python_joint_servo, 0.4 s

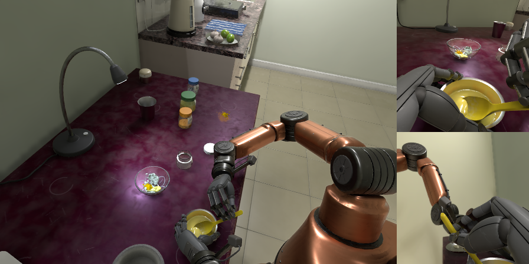R joints 93 89 76 121 -13 48 -50, 335 -140 110, -27 92 -30, 71 40 58, 0, tips 12 32 104, 18 45 106, 4 44 106, -11 43 102. L joints -5 57 10 115 -66 -32 66, 407 -147 33, -38 -72 -57, -88 47 0, 81, tips 14 10 103, 20 -91 104, 4 -84 106, -10 -81 102. Torso joints 7. Camera 480 164 634, -10 -76 -65, -99 7 8
right.servo_j([1.629, 1.550, 1.330, 2.111, -0.221, 0.838, -0.866])
right.gripper.move(0.000)
right.move_thumb(0.012, 0.032, 0.104)
right.move_index(0.018, 0.045, 0.106)
right.move_middle(0.004, 0.044, 0.106)
right.move_ring(-0.011, 0.043, 0.102)
left.servo_j([-0.080, 1.002, 0.178, 2.002, -1.151, -0.558, 1.148])
left.gripper.move(0.081)
left.move_thumb(0.014, 0.010, 0.103)
left.move_index(0.020, -0.091, 0.104)
left.move_middle(0.004, -0.084, 0.106)
left.move_ring(-0.010, -0.081, 0.102)
torso.move(0.007)

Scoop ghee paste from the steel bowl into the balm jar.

right.servo_j([1.590, 1.652, 1.362, 1.995, -0.250, 1.052, -1.032])
right.move_thumb(0.010, 0.060, 0.090)
right.move_index(0.016, 0.025, 0.096)
right.move_middle(0.004, 0.038, 0.103)
right.move_ring(-0.010, 0.038, 0.100)
left.servo_j([-0.080, 1.004, 0.178, 2.000, -1.153, -0.552, 1.152])
left.gripper.move(0.070)
left.move_thumb(0.013, 0.001, 0.105)
left.move_index(0.017, -0.076, 0.108)
left.move_middle(0.005, -0.080, 0.106)
left.move_ring(-0.010, -0.082, 0.103)
